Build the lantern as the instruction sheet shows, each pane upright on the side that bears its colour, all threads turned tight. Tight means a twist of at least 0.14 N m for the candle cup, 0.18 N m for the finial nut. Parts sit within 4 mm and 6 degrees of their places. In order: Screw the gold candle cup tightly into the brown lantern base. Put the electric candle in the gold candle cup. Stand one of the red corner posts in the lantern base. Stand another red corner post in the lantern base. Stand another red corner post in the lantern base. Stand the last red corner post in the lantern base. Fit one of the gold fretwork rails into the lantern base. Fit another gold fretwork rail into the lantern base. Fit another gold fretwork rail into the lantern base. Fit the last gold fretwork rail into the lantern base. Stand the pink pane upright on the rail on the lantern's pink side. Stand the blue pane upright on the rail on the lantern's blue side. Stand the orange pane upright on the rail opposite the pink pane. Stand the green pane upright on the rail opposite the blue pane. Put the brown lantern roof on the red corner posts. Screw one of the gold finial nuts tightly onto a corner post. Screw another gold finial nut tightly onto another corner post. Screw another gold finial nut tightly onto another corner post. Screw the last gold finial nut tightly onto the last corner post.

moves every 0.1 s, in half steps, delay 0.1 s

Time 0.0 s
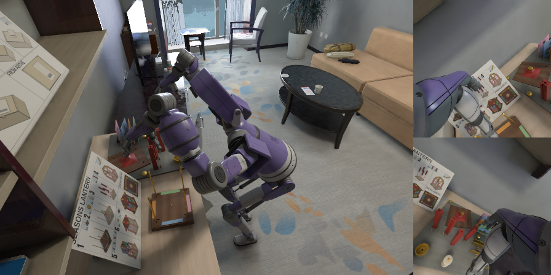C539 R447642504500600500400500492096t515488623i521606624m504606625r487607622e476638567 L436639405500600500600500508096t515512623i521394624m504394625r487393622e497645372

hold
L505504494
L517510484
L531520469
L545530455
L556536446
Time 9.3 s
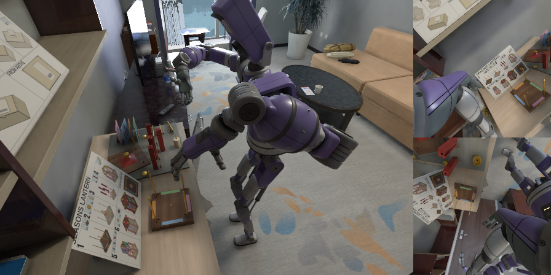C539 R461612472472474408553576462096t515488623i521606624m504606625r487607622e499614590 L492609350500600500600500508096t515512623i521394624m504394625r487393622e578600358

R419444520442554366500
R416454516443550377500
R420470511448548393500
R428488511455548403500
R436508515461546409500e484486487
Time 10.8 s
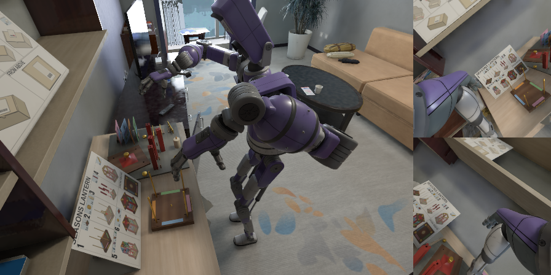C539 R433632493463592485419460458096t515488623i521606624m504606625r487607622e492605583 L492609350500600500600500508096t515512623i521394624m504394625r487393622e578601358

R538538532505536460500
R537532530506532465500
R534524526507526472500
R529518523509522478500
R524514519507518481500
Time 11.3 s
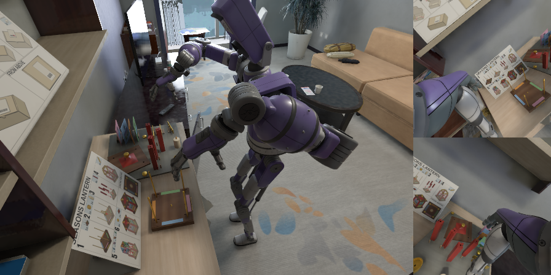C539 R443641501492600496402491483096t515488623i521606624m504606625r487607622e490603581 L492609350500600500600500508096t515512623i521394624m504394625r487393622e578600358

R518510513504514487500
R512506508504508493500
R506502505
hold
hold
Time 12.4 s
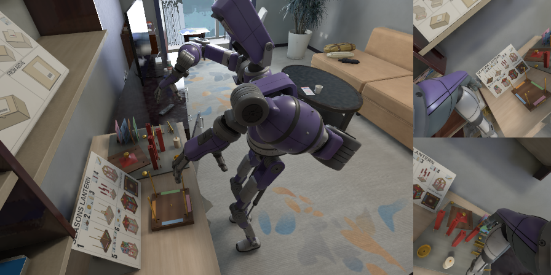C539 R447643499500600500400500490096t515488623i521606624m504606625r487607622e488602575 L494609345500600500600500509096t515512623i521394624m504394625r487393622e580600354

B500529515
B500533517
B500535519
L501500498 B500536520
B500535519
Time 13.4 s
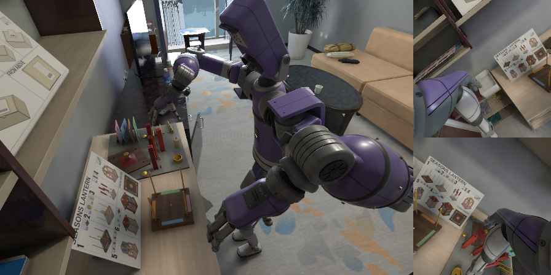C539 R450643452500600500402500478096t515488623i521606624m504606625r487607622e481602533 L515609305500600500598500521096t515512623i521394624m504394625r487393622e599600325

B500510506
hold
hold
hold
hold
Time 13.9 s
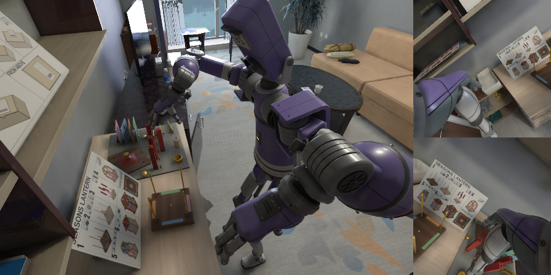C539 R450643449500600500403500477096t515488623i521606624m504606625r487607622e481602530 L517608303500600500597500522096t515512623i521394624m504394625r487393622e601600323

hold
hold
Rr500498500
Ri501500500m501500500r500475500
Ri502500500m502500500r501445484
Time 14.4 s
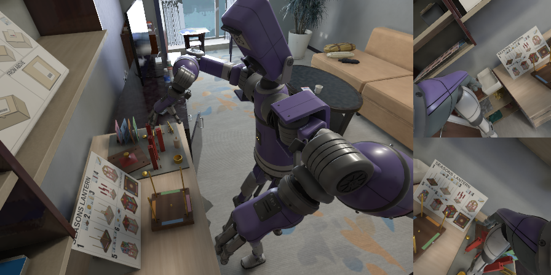C539 R450643449500600500403500477096t515488623i521606624m504606625r487601622e481602530 L517609303500600500597500522096t515512623i521394624m504394625r487393622e601600323

Rr502440459
Ri502500500r503460446
Rr502488463
Rr501498483
Rr500500495
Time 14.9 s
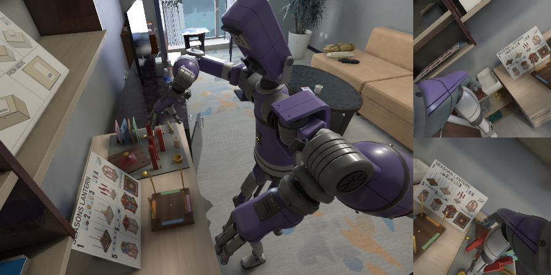C539 R450643449500600500403500477096t515488623i524605624m506606625r490541569e481602530 L517609303500600500597500522096t515512623i521394624m504394625r487393622e601600323

R499502502t500503501i500494501m500497500
R500514504499498497500t500509501i500488501m500491500
R501532512500494496500t500512501i500486501m500488500
R501554521498490495500t500511500i500488500m500488500
R501572530497486492500t500511500i500490500m500488500
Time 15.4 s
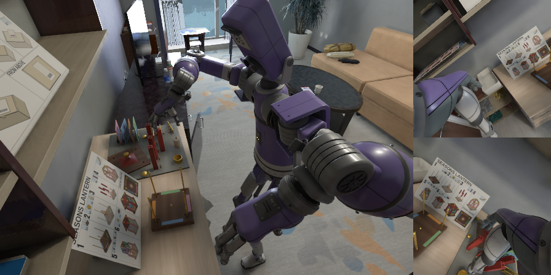C539 R450649451502600499404502473078t515499624i524591626m506595625r490540566e483606533 L517609302500600500597500522096t515512623i521394624m504394625r487393622e601600323

R501586534496484489500t500506500i500496500m500490500
R500594536497482487500t500507500i500497500m500495500
R500594536499482488500t500502500m501500500e530530533
R502596537499482488500t500510500i500495500m500497500r500500498e529526528
R500594536499484488500t500502500i500499500m500498500r500500499e523526521
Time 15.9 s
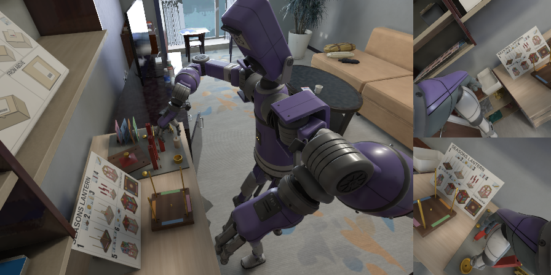C539 R451673460513599499410512458062t515508624i524584626m506586625r490540566e491615543 L517609303500600500597500522096t515512623i521394624m504394625r487393622e601600323

R500596536499484488500t500508500i500497500m500495500r500500499e521526517
R501594534498484490500t500497500i500502500m501500500r500500501
R501594530500484491500m500501500
R501590525500488491500t500496500
R500580518501492494500
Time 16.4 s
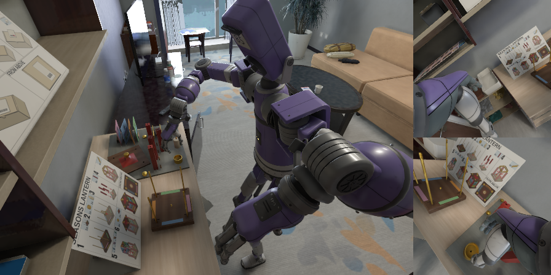C539 R451698468523597501418520446060t515510624i524584626m506584625r490540566e494623544 L517609303500600500597500522096t515512623i521394624m504394625r487393622e601600323

R500556509
R501536503500498500500
R500516500
hold
hold
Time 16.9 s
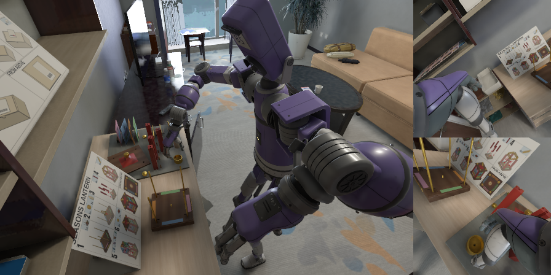C539 R451707470524597502419521444060t515509624i524584626m506585625r490540566e493626543 L517609303500600500597500522096t515512623i521394624m504394625r487393622e601600323

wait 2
R500512500
R503524499
R503534499
R501536498e492510489
R500534500
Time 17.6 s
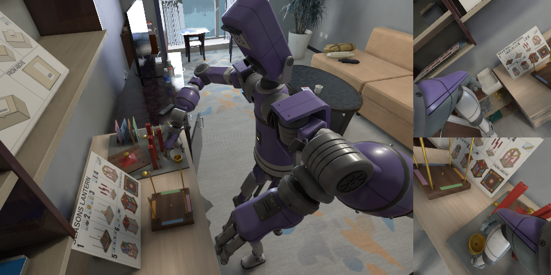C539 R452712469524597502419521445060t515509624i524584626m506585625r490540566e492628542 L517609303500600500597500522096t515512623i521394624m504394625r487393622e601600323

R498526499
R500516500
hold
hold
Rt500506500i500495500m500495501
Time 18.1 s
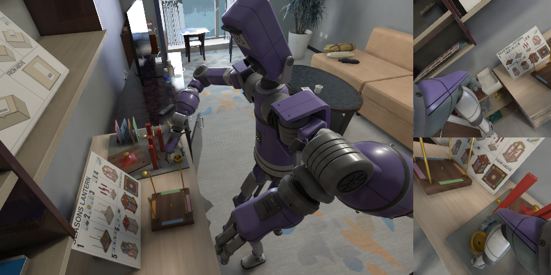C539 R451716469523597502419520445060t515509624i524584626m506584625r490540566e492629541 L517609303500600500597500522096t515512623i521394624m504394625r487393622e601600323

Rt500512500i500489500m500489501
Ri500489500m500489500
R502502501t500504500i500499500m500499500r500500499
Rt500507499i499500500m500499499r500500497
Rt501514497i499497499m500497498
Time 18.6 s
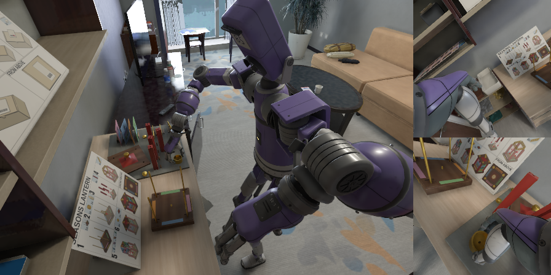C539 R452716469524597502419521445045t515517625i524577626m506577625r490540565e492630541 L517609303500600500597500522096t515512623i521394624m504394625r487393622e601600323

Ri499495499r500500497
Rt501515497i500491498m500491498r500500497
hold
Rr500500497
Rr500500497
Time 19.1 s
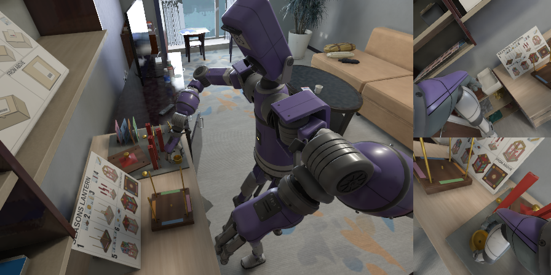C539 R452717469524597502419521445042t516519624i524576625m506576625r490540561e492630541 L517609303500600500597500522096t515512623i521394624m504394625r487393622e601600323

Ri499492499
R500494500r500501497
R500480500
R498470499
R498470499r500501499
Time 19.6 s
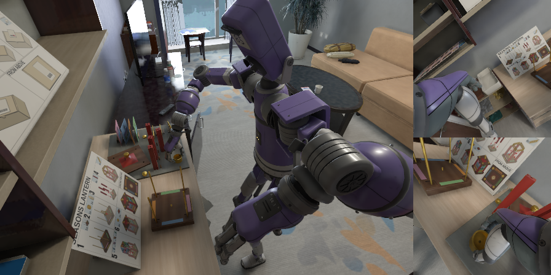C539 R452713469524597502419521445042t516519624i524576625m506576625r490541557e492628541 L517609303500600500597500522096t515512623i521394624m504394625r487393622e601600323

R500478500
R502488501
hold
hold
hold
R500496487500496500500
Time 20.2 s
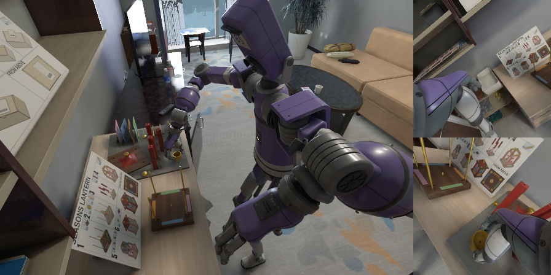C539 R452710470524597502419521445042t516519624i524576625m506576625r490542556e493627542 L517609303500600500597500522096t515512623i521394624m504394625r487393622e601600323

R498492472500488500500
R499488453500478500500
R500484437500472500500
R500480424500466500500
R500478420499464502500e456494444
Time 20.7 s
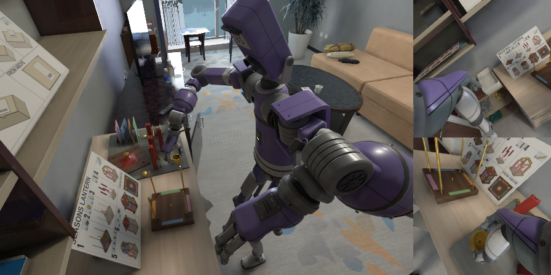C539 R452708459523597506430521432042t516519624i524576625m506576625r490542556e486628534 L517609303500600500597500522096t515512623i521394624m504394625r487393622e601600323

R498478419499462502500e456492440
R498478419499462502500e458494436
R500480420500462500500
R501478418498462499500
R500478420497464501500t499515497r500501500
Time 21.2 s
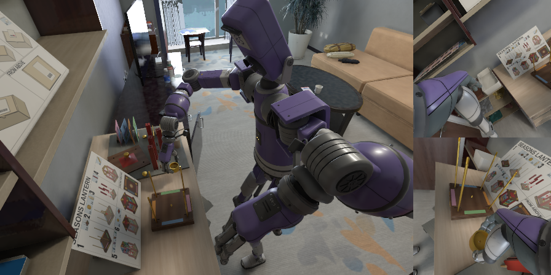C539 R451702438519597513457520412042t516519624i524576625m506576625r490542556e475627517 L517609303500600500597500522096t515512623i521394624m504394625r487393622e601600323

R500478420499464502500
R500478420499464502500
R502480420499462502500
R502484420499462502500e485500414
R501488418500462500500t502514498e489500407
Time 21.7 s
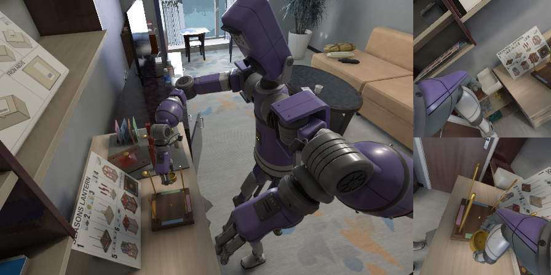C539 R451697417513598518489519402042t514519624i524576625m506576625r490543556e470627497 L517609303500600500597500522096t515512623i521394624m504394625r487393622e601600323

R498496419500464500500
R499510421499464502500
R502532434499468502500
R503554445497474501500
R500554469499486502500
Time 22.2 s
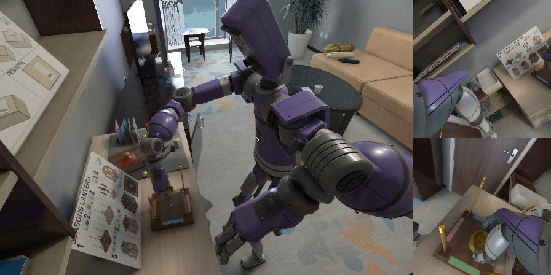C539 R451700397507598521520519404042t515519624i524576625m506576625r490543556e472633472 L517609303500600500597500522096t515512623i521394624m504394625r487393622e601601323

R499540488
R498520499
R499508502500500500500
hold
hold
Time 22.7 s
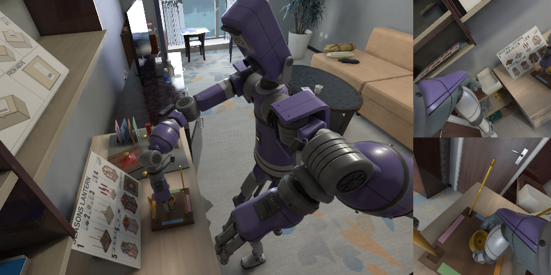C539 R451708394506598521524519405042t515519624i524576625m506576625r490543556e474637468 L517609303500600500597500522096t515512623i521394624m504394625r487393622e601601323

hold
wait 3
R501500498
R504500497499498502500
R504500496
R504500497
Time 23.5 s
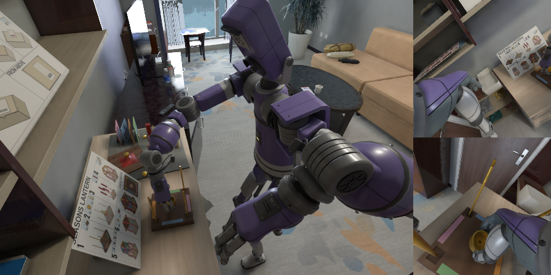C539 R452708394505598521525519405042t515519624i524576625m506576625r490543556e474637468 L517609303500600500597500522096t515512623i521394624m504394625r487393622e601601323

R501502498
R500504500
R500506500
R501506498
R501508498
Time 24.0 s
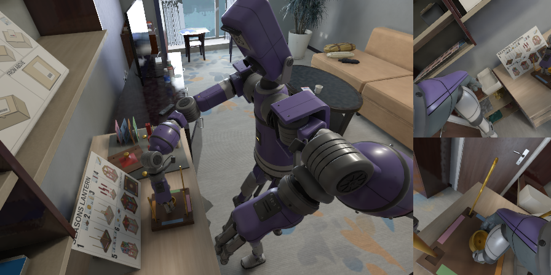C539 R452709393505598521525519405042t515519624i524576625m506576625r490543556e474637468 L517609303500600500597500522096t515512623i521394624m504394625r487393622e601601323

R500510500
R500508500
R500504500
hold
hold
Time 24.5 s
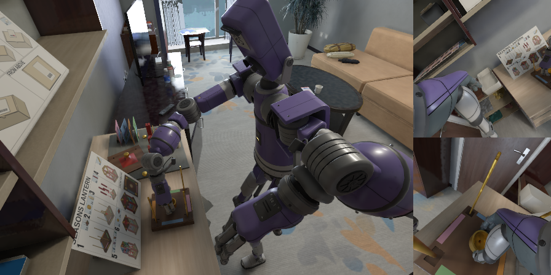C539 R452711393505598521525519405042t515519624i524576625m506576625r490543556e475638467 L517609303500600500597500522096t515512623i521394624m504394625r487393622e601601323

hold
R499500502500530500500e491490522
R499500502500562500500
R498500504500578500500
R498502504500584500500
R500502504500586500500e495502533
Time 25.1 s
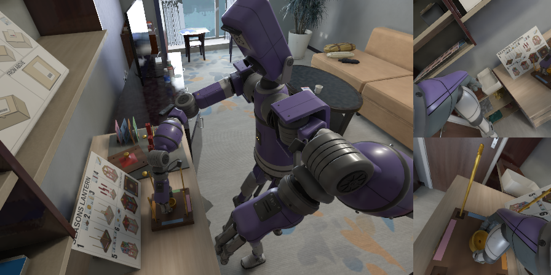C539 R452711394514598516475519405042t515519624i524576625m506576625r490543556e472635475 L517609303500600500597500522096t515512623i521394624m504394625r487393622e601600323

R500500504500590500500
R500500504500592500500
R500502504500598500500
R503502504500606500500
R503500504500610500500
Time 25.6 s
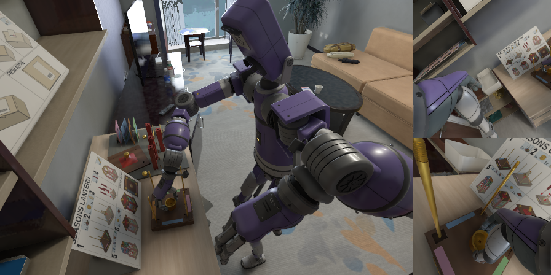C539 R452711394521598499412519457042t515519624i524576625m506576625r490543556e473638477 L517609303500600500597500522096t515512623i521394624m504394625r487393622e601600323

R503500504500608500500e519524454
R504500502502610501500
R504500502502606501500
R504500502501594498500t502515497i500493499e524518438
R504500502501576498500
